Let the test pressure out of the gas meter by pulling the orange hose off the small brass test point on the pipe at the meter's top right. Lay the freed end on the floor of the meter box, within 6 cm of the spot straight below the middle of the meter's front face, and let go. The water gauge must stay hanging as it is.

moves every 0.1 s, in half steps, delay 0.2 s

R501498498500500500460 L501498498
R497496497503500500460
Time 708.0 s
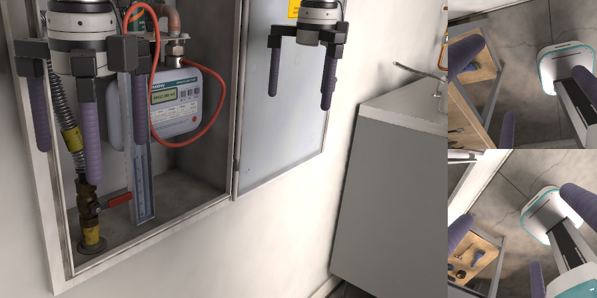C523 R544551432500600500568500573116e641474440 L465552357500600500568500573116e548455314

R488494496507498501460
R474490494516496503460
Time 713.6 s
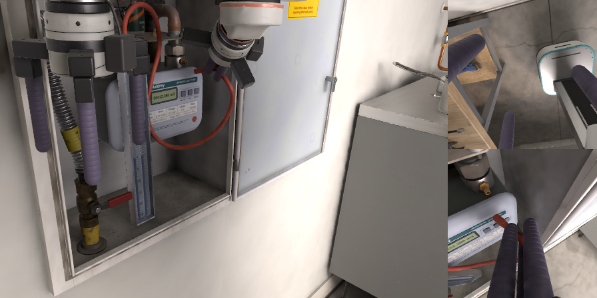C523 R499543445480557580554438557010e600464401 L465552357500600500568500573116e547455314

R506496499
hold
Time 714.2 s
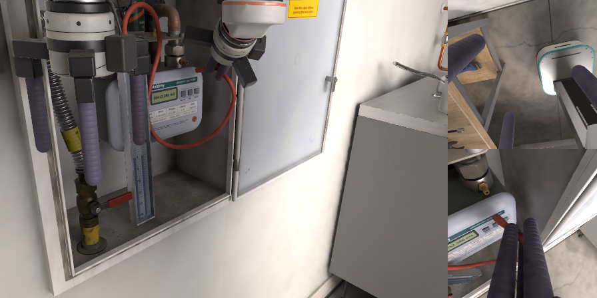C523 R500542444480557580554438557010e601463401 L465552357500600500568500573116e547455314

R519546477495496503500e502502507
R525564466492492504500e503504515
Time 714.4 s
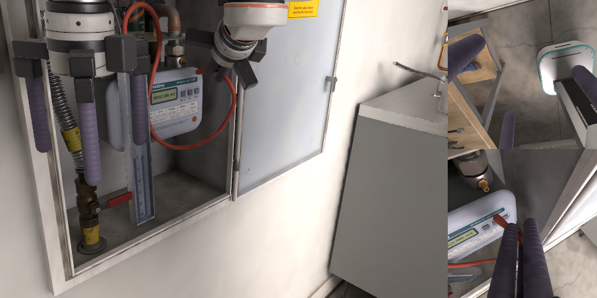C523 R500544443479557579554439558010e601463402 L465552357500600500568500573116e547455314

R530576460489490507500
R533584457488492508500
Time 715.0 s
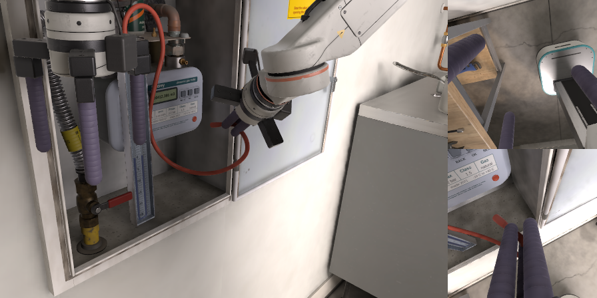C523 R509569431468563571552449569010e601465406 L465552357500600500568500573116e547455314

R520580462489490507500
R506572471489492507500
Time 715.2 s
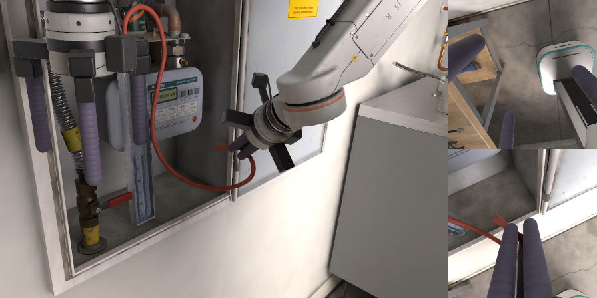C523 R512579426464565567551453573010e600466408 L465552357500600500568500573116e547455314

R478558489491494505500
R448544507492494504500
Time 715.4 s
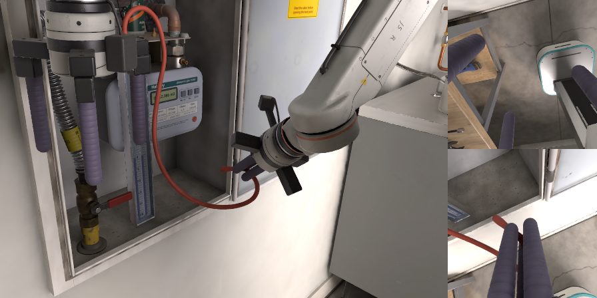C523 R514588422460567563549458576010e596469409 L465552357500600500568500573116e547455314

R425530519495494503500
R413522527495494503500
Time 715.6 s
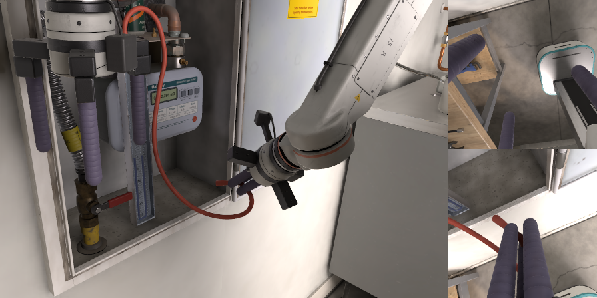C523 R510594421458568560548461578010e592473411 L465552357500600500568500573116e547455314

R412520529495496503500
R418520531497496503500
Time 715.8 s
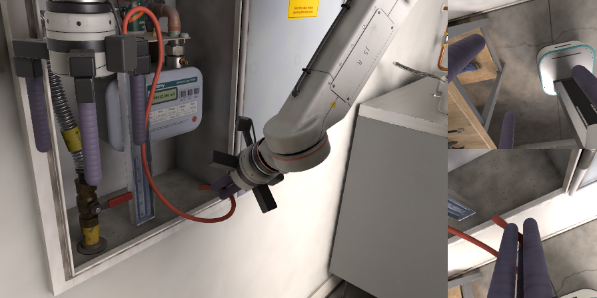C523 R501598424456569558547463580010e587477414 L465552357500600500568500573116e547455314

R429522530497496503500
R444524527
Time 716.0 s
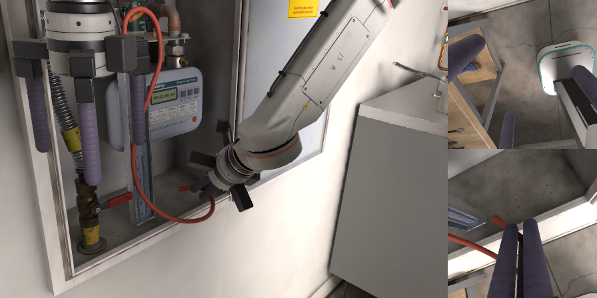C523 R491600427455570556547465581010e583482416 L465552357500600500568500573116e548455314

R460526527
R471526526
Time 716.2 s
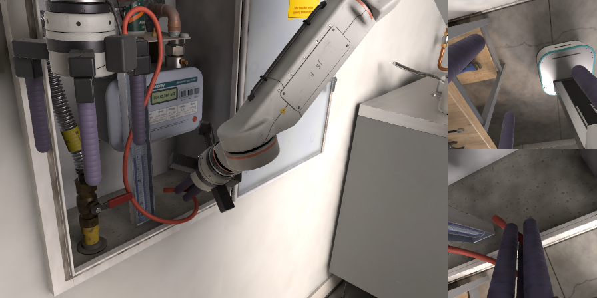C523 R483603430454570555546466582010e579487418 L465552357500600500568500573116e548455314

R478524524
R481522520
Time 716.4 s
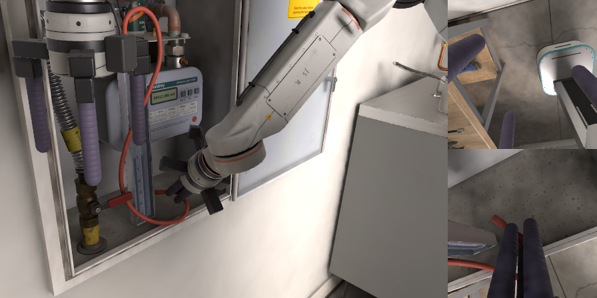C523 R479607433454570555546466582010e576492419 L465552357500600500568500573116e548455314

R486514514
R494508508
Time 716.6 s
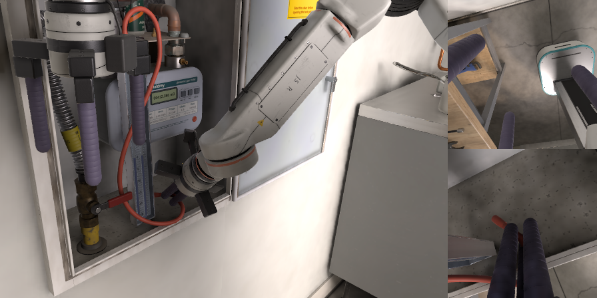C523 R477610436454570555546466582010e574495420 L465552357500600500568500573116e548455314

R499502504
hold
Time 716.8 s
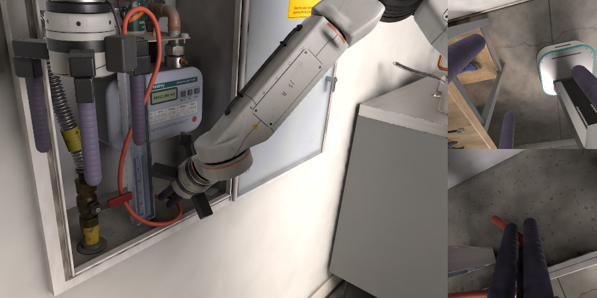C523 R475611437453570555546466582010e572497420 L465552357500600500568500573116e548455314

hold
hold
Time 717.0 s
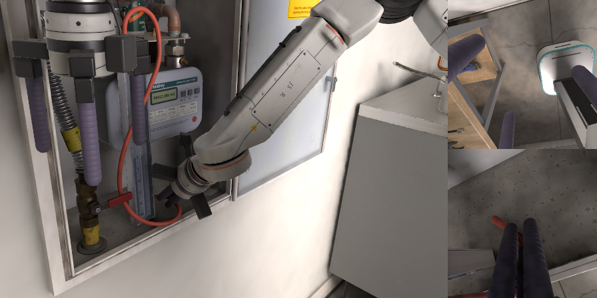C523 R475612437453570555546466582010e572498420 L465552357500600500568500573116e548455314

hold
R502498501
R500500503
hold
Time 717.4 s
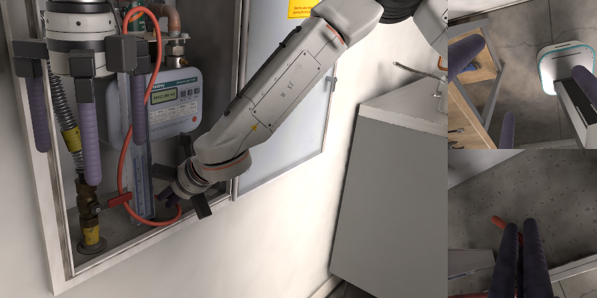C523 R475612437453570555546466582010e572498420 L465552357500600500568500573116e548455314

R503498500
hold
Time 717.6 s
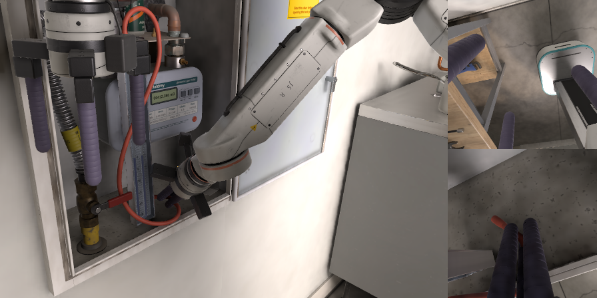C523 R474612438453570555546466582010e572498420 L465552357500600500568500573116e548455314

hold
R503498500500500500534
hold
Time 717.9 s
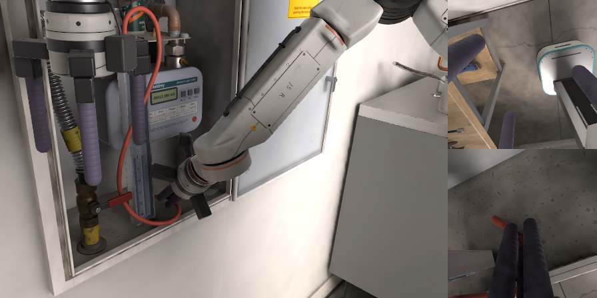C523 R475612437453570555546466582010e572498420 L465552357500600500568500573116e548455314

R502498501
hold
hold
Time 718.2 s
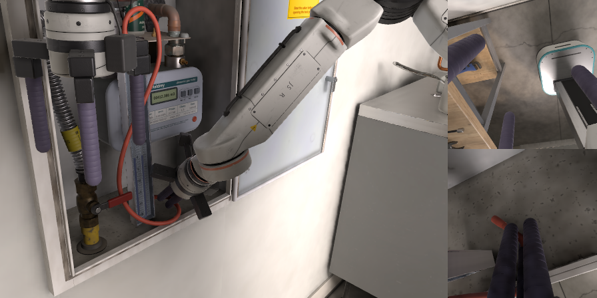C523 R475612437453570555546466582015e572498420 L465552357500600500568500573116e548455314

hold
R504496498
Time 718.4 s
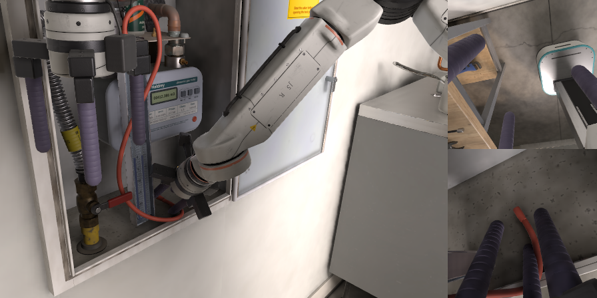C523 R474612438453570555546466582044e572498420 L465552357500600500568500573116e548455314

R508490494
R514480486
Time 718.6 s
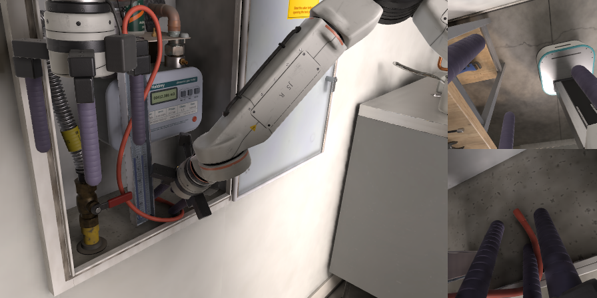C523 R474612438453570555546466582044e572498420 L465552357500600500568500573116e548455314

R523466475
R531456466
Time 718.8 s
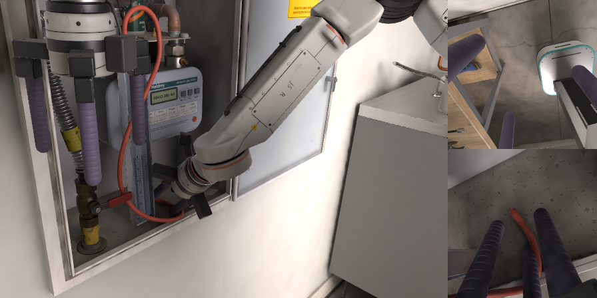C523 R475611437453570555546466582044e572497420 L465552357500600500568500573116e548455314

R541452456
R547450448
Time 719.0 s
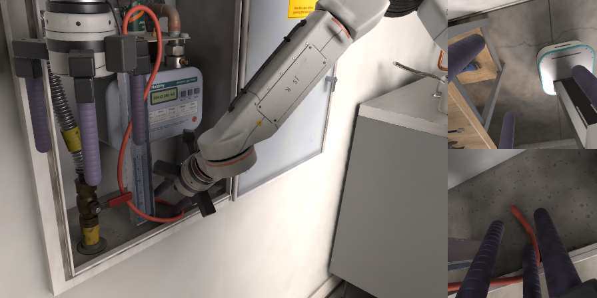C523 R477608434453570555546466582044e574494419 L465552357500600500568500573116e548455314

R552450439
R556452435500500500500
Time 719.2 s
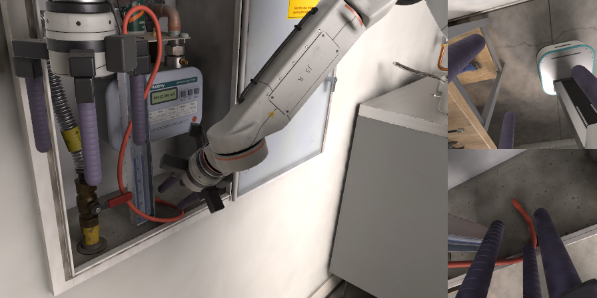C523 R481603430453570554546466582044e577489417 L465552357500600500568500573116e548455314

R546462447
R531474466
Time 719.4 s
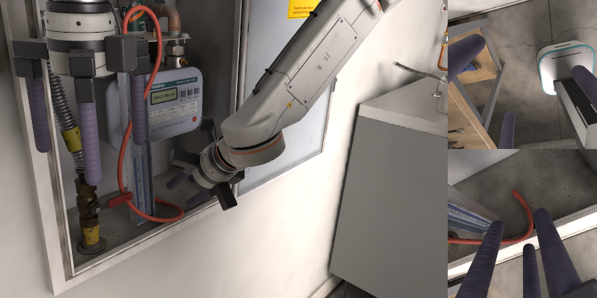C523 R487597423453570554546466582044e581483414 L465552357500600500568500573116e548455314

R515488484
R507496495
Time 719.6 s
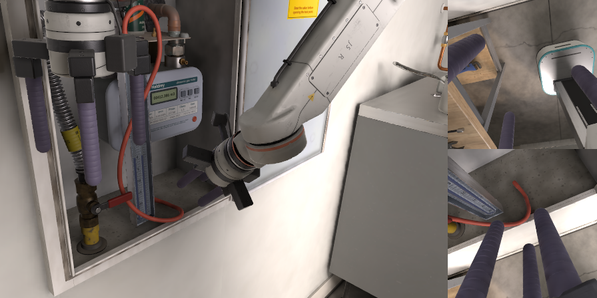C523 R492593417453569554545466583044e584478412 L465552357500600500568500573116e547455314

hold
hold
